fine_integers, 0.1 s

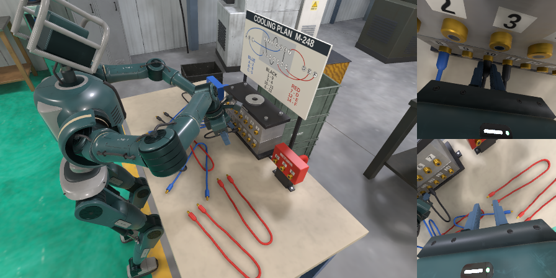R 478 -276 235, 34 -13 -93, -33 -94 1, 28. L 654 -25 60, 58 0 -82, -1 -100 0, 16. Base. Camera 140 -829 808, 32 67 -67, 90 -43 1
47772,-27627,23541,29748,-4968,5609,2803,65402,-2453,6037,29941,-132,9507,1628,0,0,0

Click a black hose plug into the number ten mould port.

47769,-27621,23542,29748,-4966,5610,2803,65312,-2410,6038,29947,-134,9495,3128,0,0,0
